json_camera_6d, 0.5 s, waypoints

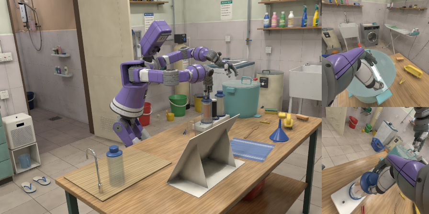R 317 -73 2022, 5 96 28, 26 -29 92, 49, tips 15 16 124, 24 80 126, 6 80 125, -10 40 66. L 542 -242 2199, 39 90 -22, -80 21 -56, 63, tips 15 -8 124, 24 -86 125, 6 -86 125, -10 -40 66. Base. Camera 742, -5 -96 -28
{"right": {"position": [0.317, -0.073, 2.022], "rotation": [-0.964, -0.026, 0.264, 0.260, -0.288, 0.922], "gripper": 0.049, "thumb": [0.015, 0.016, 0.124], "index": [0.024, 0.080, 0.126], "middle": [0.006, 0.080, 0.125], "ring": [-0.010, 0.040, 0.066]}, "left": {"position": [0.542, -0.242, 2.199], "rotation": [0.459, -0.392, -0.797, -0.800, 0.207, -0.563], "gripper": 0.063, "thumb": [0.015, -0.008, 0.124], "index": [0.024, -0.086, 0.125], "middle": [0.006, -0.086, 0.125], "ring": [-0.010, -0.040, 0.066]}, "base": [0.000, 0.000, 0.000]}

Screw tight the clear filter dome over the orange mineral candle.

{"right": {"position": [0.318, -0.071, 2.022], "rotation": [-0.966, -0.022, 0.257, 0.253, -0.284, 0.925], "gripper": 0.039, "thumb": [0.015, 0.016, 0.124], "index": [0.024, 0.069, 0.126], "middle": [0.006, 0.070, 0.125], "ring": [-0.010, 0.040, 0.066]}, "left": {"position": [0.541, -0.242, 2.199], "rotation": [0.453, -0.388, -0.803, -0.807, 0.205, -0.554], "gripper": 0.063, "thumb": [0.015, -0.007, 0.124], "index": [0.024, -0.086, 0.125], "middle": [0.006, -0.085, 0.125], "ring": [-0.010, -0.040, 0.066]}, "base": [0.000, 0.000, 0.000]}
